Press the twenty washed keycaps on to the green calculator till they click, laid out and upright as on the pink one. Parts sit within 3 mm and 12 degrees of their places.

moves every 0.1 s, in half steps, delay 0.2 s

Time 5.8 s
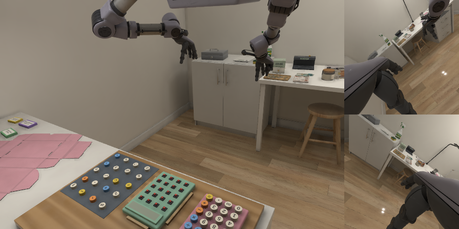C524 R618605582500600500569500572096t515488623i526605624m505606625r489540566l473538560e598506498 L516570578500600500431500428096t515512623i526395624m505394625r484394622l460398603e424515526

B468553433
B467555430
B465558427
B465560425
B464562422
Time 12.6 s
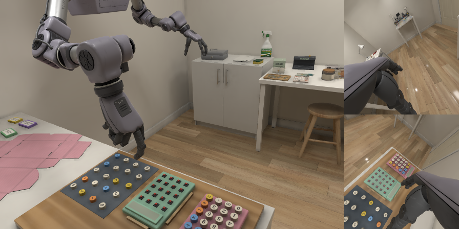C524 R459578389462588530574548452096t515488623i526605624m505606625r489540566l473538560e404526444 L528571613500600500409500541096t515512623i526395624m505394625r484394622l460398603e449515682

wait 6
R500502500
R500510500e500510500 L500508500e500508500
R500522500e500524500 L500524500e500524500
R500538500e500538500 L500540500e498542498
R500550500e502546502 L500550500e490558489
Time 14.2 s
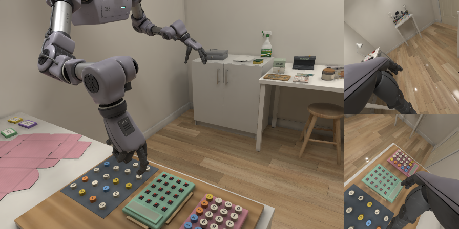C524 R459592389462587530574548453096t515488623i526605624m505606625r489540566l473538560e404540445 L528585613500600500409500541096t515512623i526395624m505394625r484394622l460398603e447532680

R500538500e500540500 L500538500e503538504
R500530500e497538496 L500532500e512524513
R500516500e495526497 L500518500e517506518
R500504500
hold
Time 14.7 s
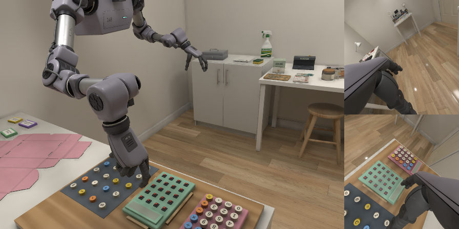C524 R459602389462588530574548453096t515488623i526605624m505606625r489540566l473538560e404550444 L528595613500600500409500541096t515512623i526395624m505394625r484394622l460398603e449540682

hold
hold
R483502510494512497500t500501500i500499500m500499500
R465504523485524492500t500504501i500496501m500496500
R447512538483528490500t500507501i499493501m500493500
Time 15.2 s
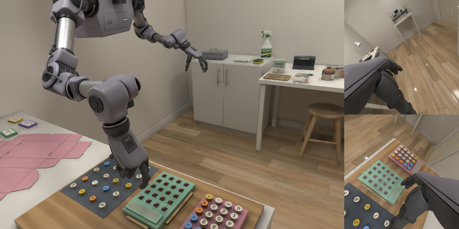C524 R459602389463588530574548452096t515488623i526605624m505606625r489540566l473538560e400550444 L529595613500600500409500541096t515512623i526395624m505394625r484394622l460398603e449540682

R442522546482528488500t500509501i499491501m500490500
R440532551484528488500t500510500i499491500m500489500
R438542551484528490500t500510500i499491500m500489500
R440548549486528490500t500510500i499490500m500490500
R438554551484528488500t500511500i499490500m500490500
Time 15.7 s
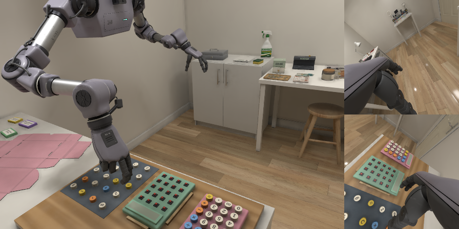C524 R445607400478595522562531428077t515500624i525593626m505593625r489540566l473538560e367539446 L528595613500600500409500541096t515512623i526395624m505394625r484394622l460398603e449539682

R436554551484528488500t500511500i499490500m500490500
R438554551484528490500t500511500i499490500m500489500
R440552549484528490500t500510500i499490500m500489500
R440548549484528490500t500504500i500495500m500495500
R447540540483528490500t500502500i500496500m500496500
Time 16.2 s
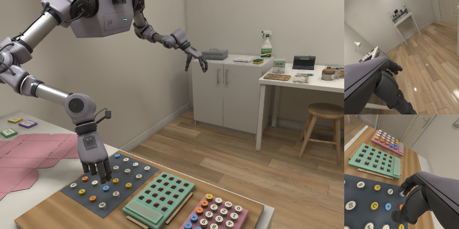C524 R428623414493599510540512409041t515518624i523575626m505574625r489540566l473538560e350540460 L528595613500600500409500541096t515512623i526395624m505394625r484394622l460398603e449540682

R460530530483526492500t500499500m500499500
R478526517489516495500t500505499i500495499m500496499r500500499l500500499
R495522505t500501500i500499500m500499500r500500501l500501500
R502514498t500501500r500500501l500500501
R500510500t500500501i500502500m500501500l500500501
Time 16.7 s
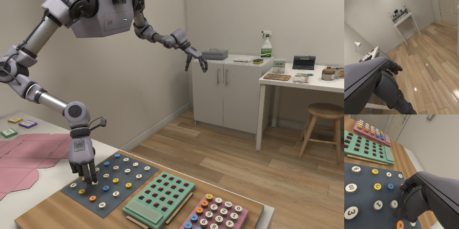C524 R419631421500600499524500403032t515522624i522569625m505569625r489540566l473538559e346549477 L528595613500600500409500541096t515512623i526395624m505394625r484394622l460398603e449540682

Rt500501500m500501500
hold
hold
hold
hold
hold
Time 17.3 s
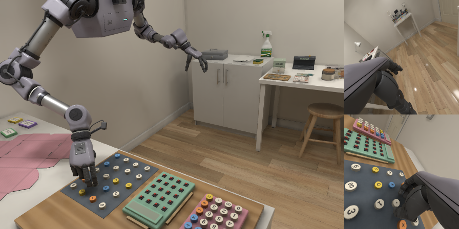C524 R419633421500600500524500403033t515523624i523571625m505571625r489540567l473538560e346550478 L528595613500600500409500541096t515512623i526395624m505394625r484394622l460398603e449540682

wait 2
R500502500
R498504502502500498500
R499506504
R498510502
R500512502
R500512500
R500510498
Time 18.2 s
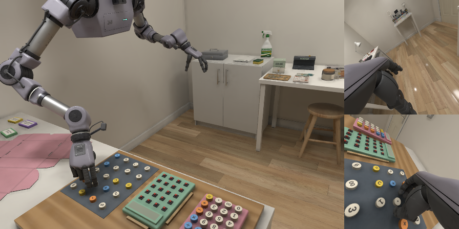C524 R419635421501600500524500403033t515523624i523571625m505571625r489540567l473538560e347551479 L528595613500600500409500541096t515512623i526395624m505394625r484394622l460398603e449540682

hold
R500504500
R500504500
R500506502
R500506500
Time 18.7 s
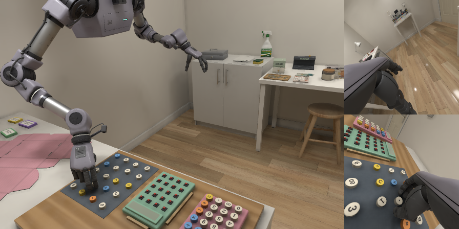C524 R419636421501600500524500403033t515523624i523571625m505571625r489540567l473538560e348552480 L528595613500600500409500541096t515512623i526395624m505394625r484394622l460398603e449540682

R500506500
R500500500
hold
hold
hold
hold
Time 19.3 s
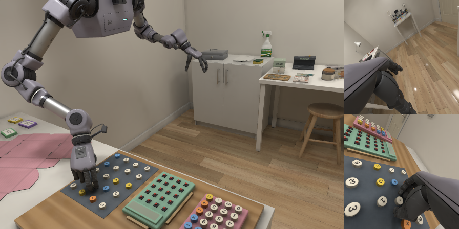C524 R419637421501600500524500403033t515523624i523571625m505571625r489540567l473538560e348552481 L528595613500600500409500541096t515512623i526395624m505394625r484394622l460398603e449540682

hold
R500500502t500503500i500497500m500497500
R503500504498500502500t500506500i499493500m500493500
R503500504t500509500i499491500m500490500
Rt500509500i500495500m500495500
Rt500504500i500495500m500495500
Rt500499500i500499500m500499500r500500499
Rt500503499i500497499m500497499l500500499
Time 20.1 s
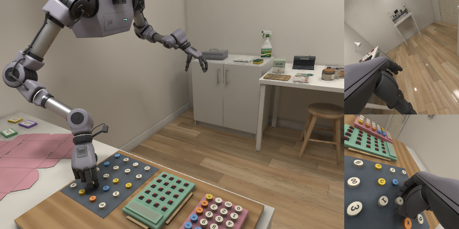C524 R419637422500600500524500403017t515531625i522563625m505562625r489540567l473538560e348553482 L528595613500600500409500541096t515512623i526395624m505394625r484394622l460398603e449540682

Rt501508497i500496498m500496498r500500497l500500497
Rt501511497i500495499m500496498r500500497
R500496500i500496499r500500497l500500497
R500482500500510500500i500494498m500495498r500500497
R504470499500522500500r500500497l500500498
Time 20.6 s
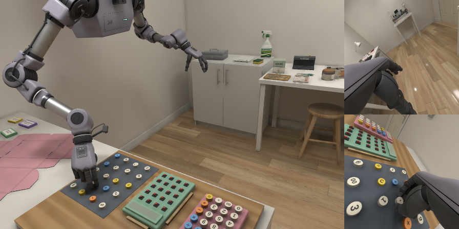C524 R419636422500600500524500403014t515532624i522562625m505561625r489540563l473538557e348553481 L528595613500600500409500541096t515512623i526395624m505394625r484394622l460398603e449540682

R526472498500530500500r500500497l500500498
R552480499500532500500
R580484497500534500500t501510497r500501497l500501498
R596486495500536500500
R600486494500536500500
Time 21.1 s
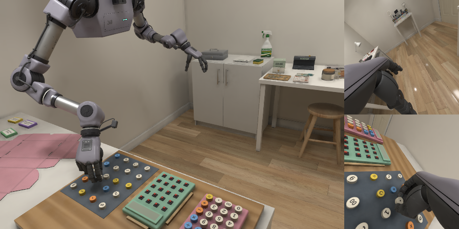C524 R432630421500600500495500400014t515532624i522561625m505560625r488541558l473538553e359563484 L528595613500600500409500541096t515512623i526395624m505394625r484394622l460398603e449540682

R602486496500534500500r500501499l500501498
R604486494500534502500
R604488494500534502500
R600492496500534500500r500501499l500501499
R600496496500534500500
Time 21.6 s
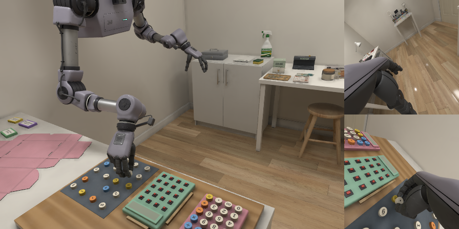C524 R457627419500600500466500406014t515532624i522561625m505560625r488542557l472539551e397576489 L529595613500600500409500541096t515512623i526395624m505394625r484394622l460398603e449540682

R600498494498534500500
R598502493498534500500
R584506495500534500500
R562508498500532500500
R532512500500520500500
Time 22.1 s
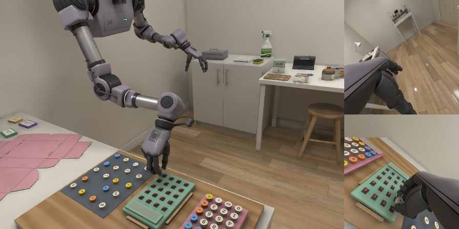C524 R484627418500600500435500424014t515532624i522561625m505560625r488543556l472540551e433570487 L529595613500600500409500541096t515512623i526395624m505394625r484394622l460398603e449540682

R510514499
R498514500
R498510500
hold
hold
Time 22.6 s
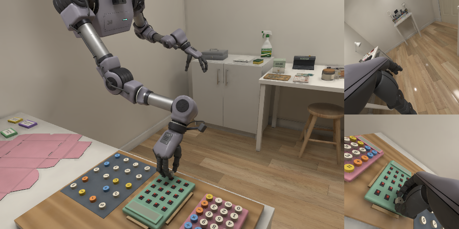C524 R487630418500600500431500428014t515532624i522561625m505560625r488543556l472540551e441566485 L528595613500600500409500541096t515512623i526395624m505394625r484394622l460398603e449540682

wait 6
R500500498
R499500496t501516495i499491498m500493497r500500501l500500501
R499500494t502523491i499488496m500489495
R499502494
R499506496t503523491i499487495m500489495r500500499
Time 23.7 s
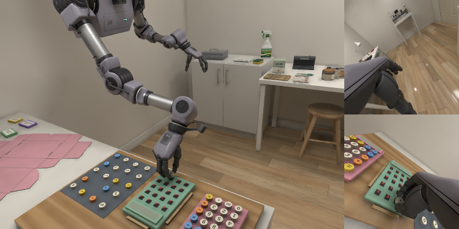C524 R487630417500600500431500428013t515533624i522561625m505560625r488543556l472540551e441566485 L528595613500600500409500541096t515512623i526395624m505394625r484394622l460398603e449540682

R500508500l500500499
hold
R500502500
hold
hold
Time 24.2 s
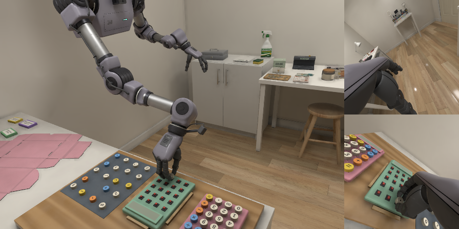C524 R487631417500600500431500428012t515533623i522561625m505560625r488543556l472540551e441566484 L528595613500600500409500541096t515512623i526395624m505394625r484394622l460398603e449540682

R500500500500498500500
R500502500500486500500
R500502500500474500500
R498504502500468500500
R500504500500470500500
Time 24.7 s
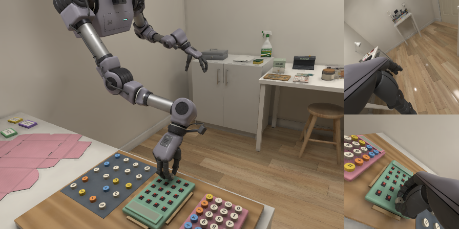C524 R487631417500600500438500421012t515533623i522561625m505560625r488543556l472540551e438568485 L528595613500600500409500541096t515512623i526395624m505394625r484394622l460398603e449540682

R500502500500478500500
R500502500500484500500
R500502500498488498500
R500504500500490498500
R500504500500490500500
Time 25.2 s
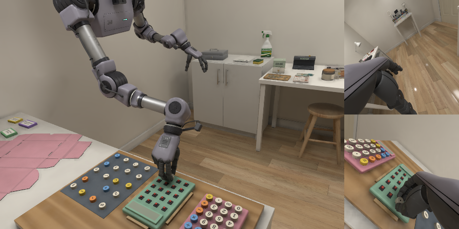C524 R487632417500600500454500411012t515533623i522561625m505560625r488543556l472540551e433571488 L528595613500600500409500541096t515512623i526395624m505394625r484394622l460398603e449540682

R500504500500488500500
R500502502500480500500
R500502500500472500500
R500504500500468500500
R500504500500466500500
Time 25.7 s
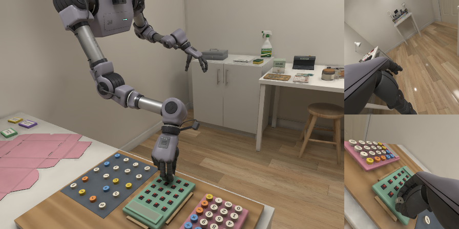C524 R487632417500600500470500405012t515533624i522561625m505559625r488543556l472540551e428572489 L528595613500600500409500541096t515512623i526395624m505394625r484394622l460398603e449540682

R500502500500466500500
R500500500500510500500
hold
hold
hold
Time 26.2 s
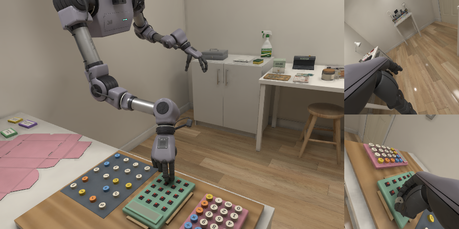C524 R487632417499600499479499402012t516532624i522561625m505559624r488543556l472540551e426573489 L528595613500600500409500541096t515512623i526395624m505394625r484394622l460398603e449540682

hold
R500502500500518500500t502527489i499485494m500489495
R498502500502536500500t502529488i499484494m500488494
R500502500502544500500i499483494m500487494
R498504500500542500500
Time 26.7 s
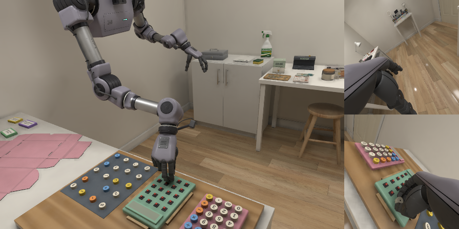C524 R487632417500600499469499405012t515533624i522561625m505559625r488543556l472540551e430572488 L528595613500600500409500541096t515512623i526395624m505394625r484394622l460398603e449540682

R496508503500526500500t504530487
R495516505
R493522507
R491526509
hold
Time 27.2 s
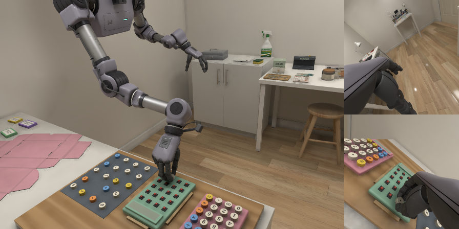C524 R487632417500600499447500415012t514532624i522560625m505559624r488543556l472540551e435569487 L529595613500600500409500541096t515512623i526395624m505394625r484394622l460398603e449540682

hold
R493516505t503523492i499488496m500490496
R494508503t501508498i500496499m500496499
R498504502t500499500i500501500m500501500
R500498500
